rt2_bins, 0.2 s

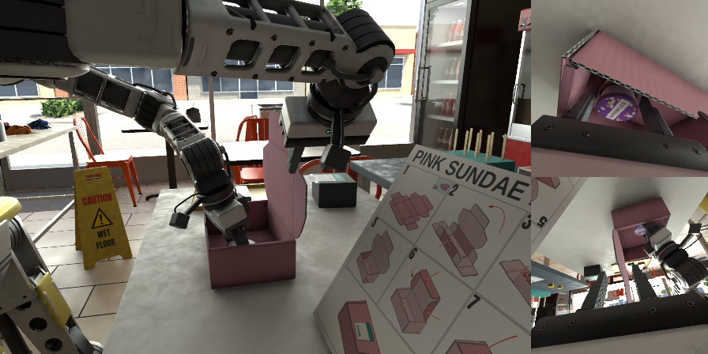R 560 -178 236, 1 69 -72, -100 2 1, 41. L 471 -43 32, 31 8 -95, -25 97 0, 69. Base. Camera 385 -688 357, 20 95 -25, 98 -21 -2

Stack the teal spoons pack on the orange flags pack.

0 128 128 128 128 128 128 160 128 128 155 128 128 128 96 128 128 128
